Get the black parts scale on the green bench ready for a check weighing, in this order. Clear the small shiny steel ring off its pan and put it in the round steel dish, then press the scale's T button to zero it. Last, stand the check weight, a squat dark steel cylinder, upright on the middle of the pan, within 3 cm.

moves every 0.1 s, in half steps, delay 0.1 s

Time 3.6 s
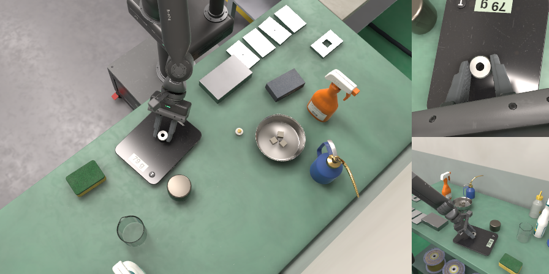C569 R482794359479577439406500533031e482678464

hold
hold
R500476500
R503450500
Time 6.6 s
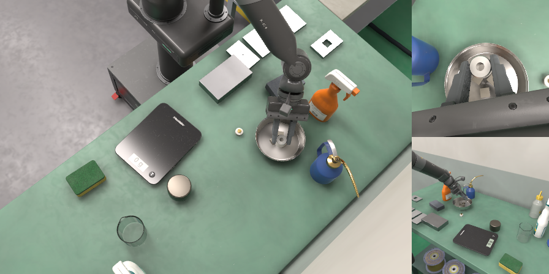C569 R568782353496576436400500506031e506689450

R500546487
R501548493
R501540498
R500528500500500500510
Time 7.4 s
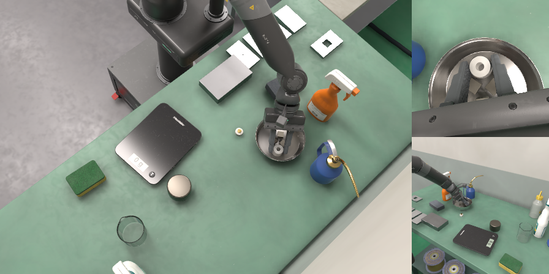C569 R568794351496576436400500506038e510694445

hold
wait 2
R500476500
R498448499
R490420497500502500500
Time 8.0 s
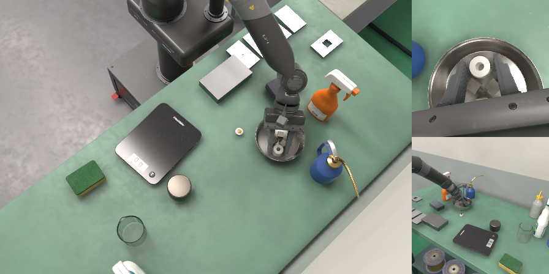C569 R568793351496576436400500506040e510694446

R475412495500504500461
R444430490500506500500
R413460483500508500500
R396484479500510500500
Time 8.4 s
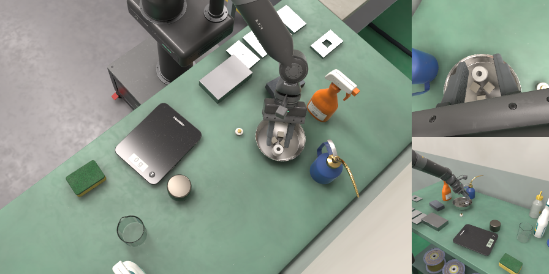C569 R562777350495576436400500509040e502688451

R394496480500512500500
R393504479500512500500
R391504478499512502500
R390502479499512502500
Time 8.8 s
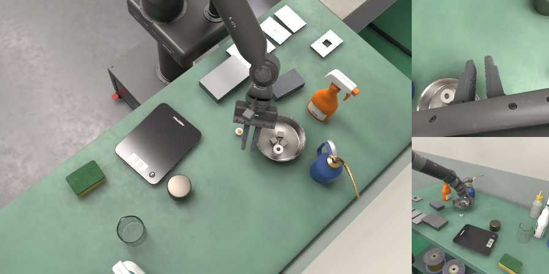C569 R540775345490576436401501516011e494684454

R392502481500510500500e477492509
R392504481500510500500e476494507
R394502480500512500500
R390502479499512502500
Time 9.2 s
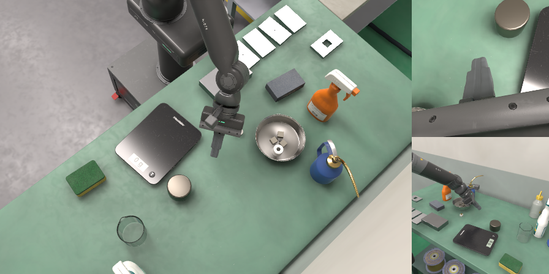C569 R517776340485576437403500524000e488683455

R390504479499512502500
R392506481500510500500
R394512480500510500500
R407528483500508500500
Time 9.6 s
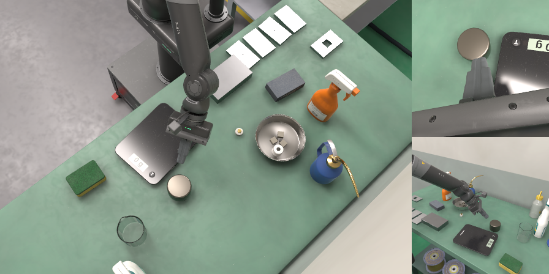C569 R494777336479576438405500532000e482682454

R426544486500506500500
R451544491
R471536494
R488518498
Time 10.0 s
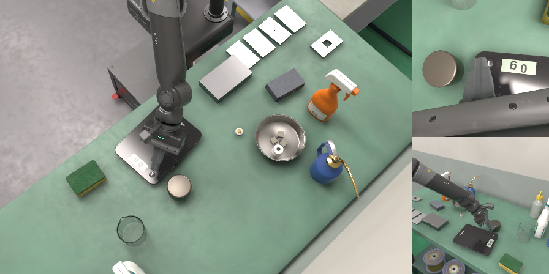C569 R478785332476576439407500536000e479685449

hold
R502500501
hold
R500502500
R497514495
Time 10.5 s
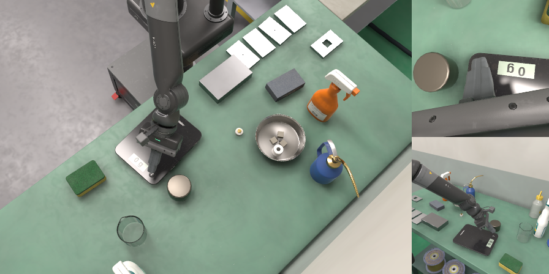C569 R477787332476576439407500536000e479685448

R496526489
R496530489
R499524494
R501520498
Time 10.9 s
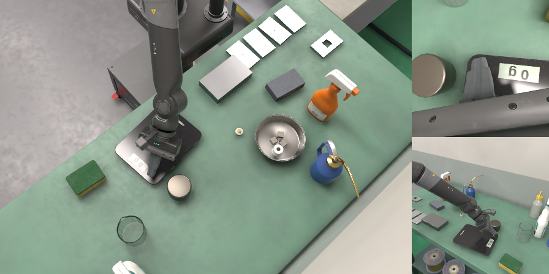C569 R476792330476576439407500536000e480688445

R500516500
R497510500
hold
hold
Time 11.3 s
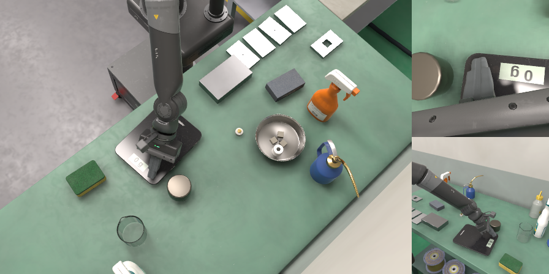C569 R476795330476576439407500536000e481689443

R499480502500502500530
R503452500500500500540
R525426495500496500540
R552424491499492502540
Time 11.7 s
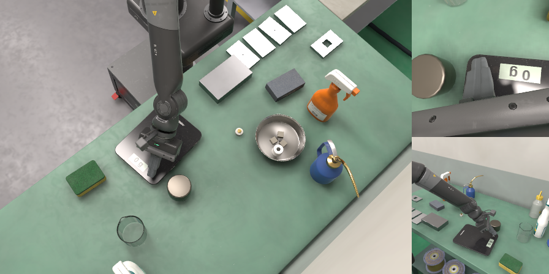C569 R476790330476575439407501537001e479687446

R578450487499490502540
R590484486500488500540
R577502488500488500540
R552502491497492500540
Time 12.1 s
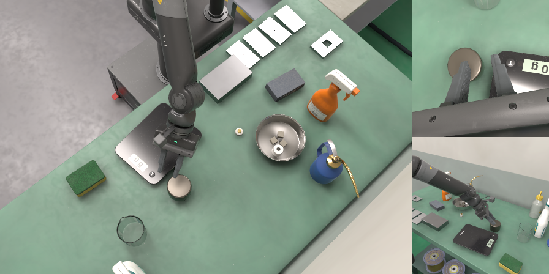C569 R491780328480575437405500530037e480686448

R527502496497496500540
R508502499500498500540
R502500501500500500534
R500500500500500500500
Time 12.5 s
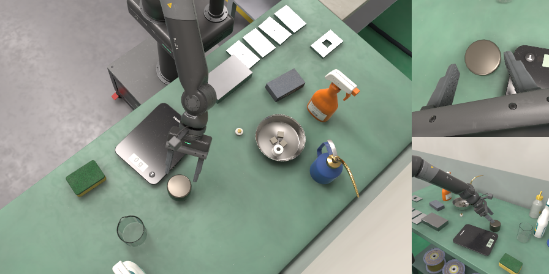C569 R498780327482574436403500526073e482687447

hold
hold
R497520487
R493544474e512522466
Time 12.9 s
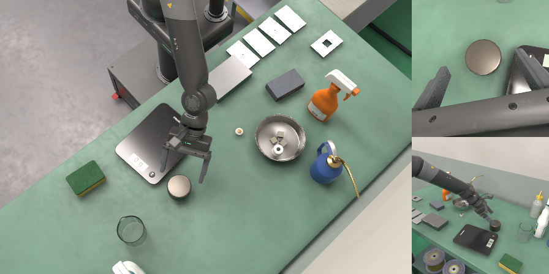C569 R498780327482574436403500526098e482687447

R491564470e518532456
R492566472500500500461e520532457
R492556481
R497538487
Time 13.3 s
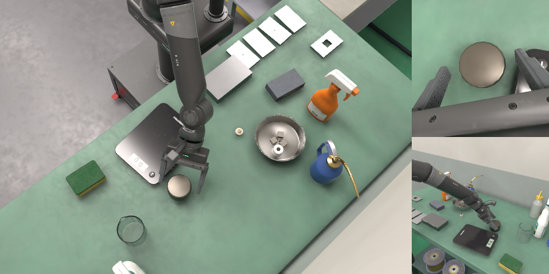C569 R496792321482575436403500526098e486692438

R499518494
hold
hold
R500498500500500500471
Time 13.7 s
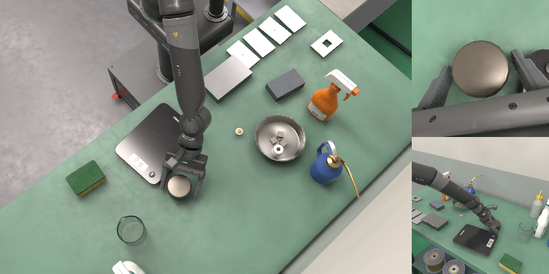C569 R496797319482575436403500526084e487695435

hold
hold
hold
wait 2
R503474500
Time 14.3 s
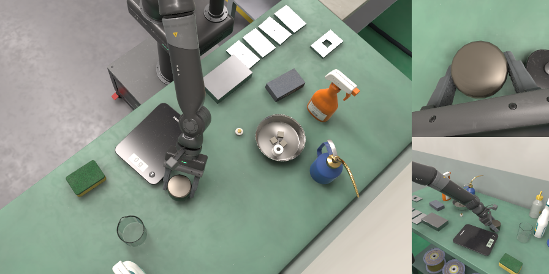C569 R496797319482575436404500526069e487695435

R500448503
R491418524
R482410553498502499500
R475432581497504500500
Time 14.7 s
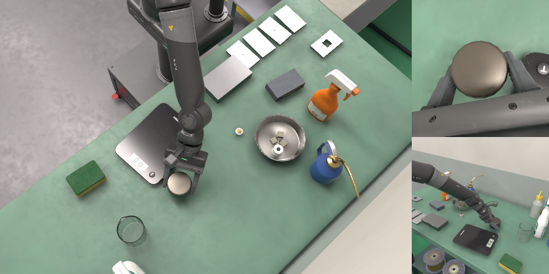C569 R495790321482575436404499526069e484691439

R467466597499506502500
R465486606
R463490604498506499500
R466500599
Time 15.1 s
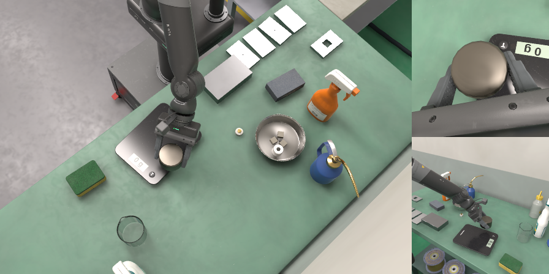C569 R489782340481575437404500529069e481681457

R471512585500504500500
R481522554
R492526525499502502500
R496516507
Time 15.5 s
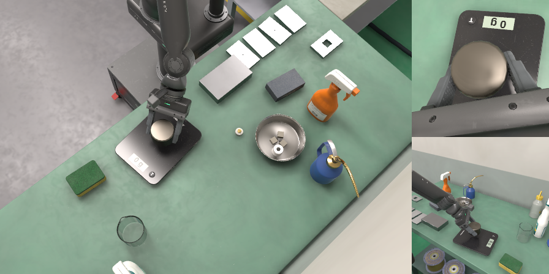C569 R482786357479575437405500532069e481677468

R502502504
hold
hold
R500504503
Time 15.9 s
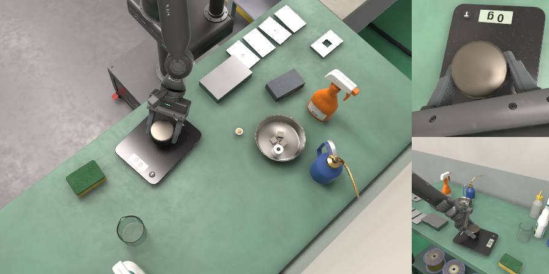C569 R482789358479575437405500532069e481677467

R500514503
R500516503
R500514500500500500519
R500508500
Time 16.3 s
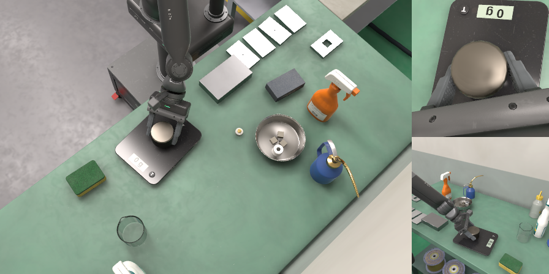C569 R482792358478575437405500532069e482678465

hold
hold
hold
R502502501
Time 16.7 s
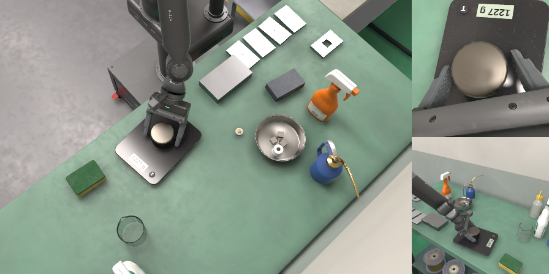C569 R482793358478575437405500532088e482678464

hold
hold
hold
R502476507500500500510
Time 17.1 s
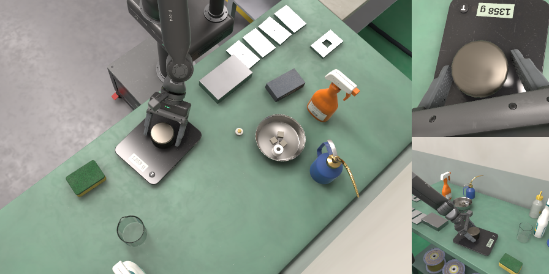C569 R482793358478575437405500532088e482678464

R506448518
R508420528
R510406532
R512400533
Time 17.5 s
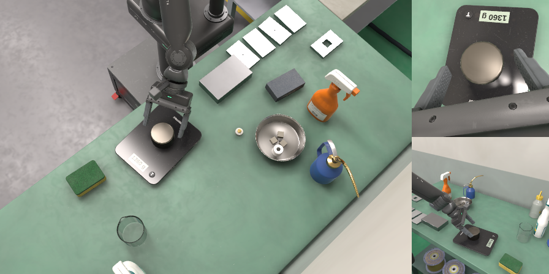C569 R483781362478574437405500532098e480675473

R511408530
R509428523
R506452515
R504476508
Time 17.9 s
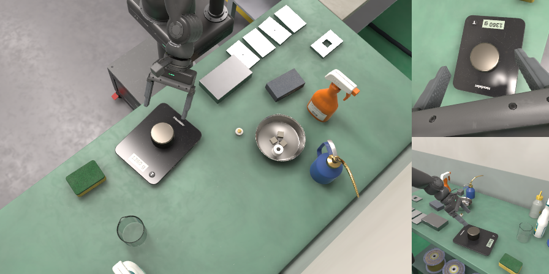C569 R486763368479575437405500532098e478672489

hold
hold
hold
hold
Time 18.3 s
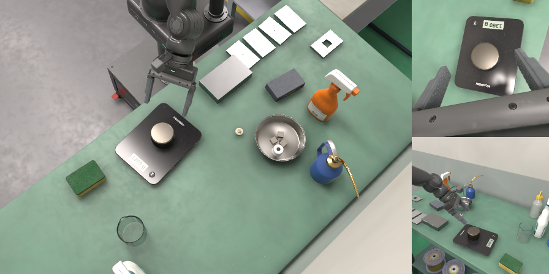C569 R486762369479575437405500532098e478672492

hold
hold
hold
hold
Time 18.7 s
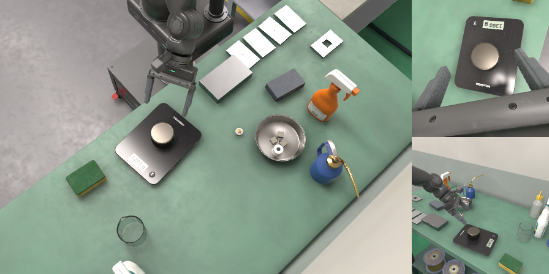C569 R486762369479575437405500532098e478672492

hold
hold
hold
hold
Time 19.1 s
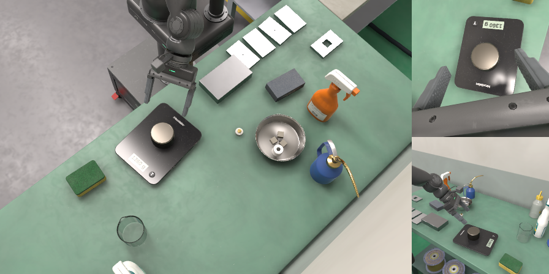C569 R486762369479575437405500532098e478672492

done
